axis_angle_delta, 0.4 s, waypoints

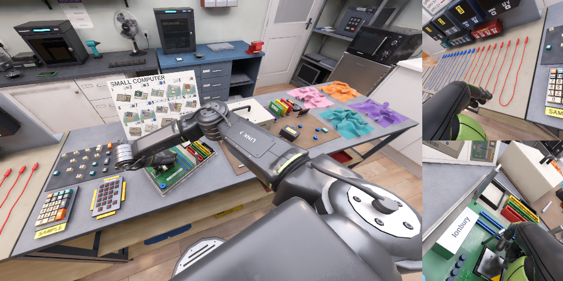R 484 -19 17, 0 1 -100, 30 -95 -1, 30, tips 15 16 107, 16 78 108, 6 44 69, -10 42 61, -22 40 55. L 349 471 219, 0 0 -100, -82 -57 1, 96, tips 15 12 123, 21 -106 124, 4 -106 125, -13 -107 122, -28 -104 102. Base. Head -28 48. Camera 92 -34 570, 59 -32 -74, -47 -88 0

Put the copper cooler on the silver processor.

right position: 0.0 0.0 0.6; rotation: -0.58 0.24 -0.78 0.7; gripper: 3.1; thumb: 0.1 0.0 0.0; index: -0.1 -0.1 -0.1; middle: 0.0 0.0 0.5; ring: 0.0 0.0 0.3; little: 0.1 -0.1 0.4
left position: 0.0 0.0 0.0; rotation: 0.85 -0.53 -0.03 0.1
base: 0.0 0.0 0.0
head: 0.4 0.0
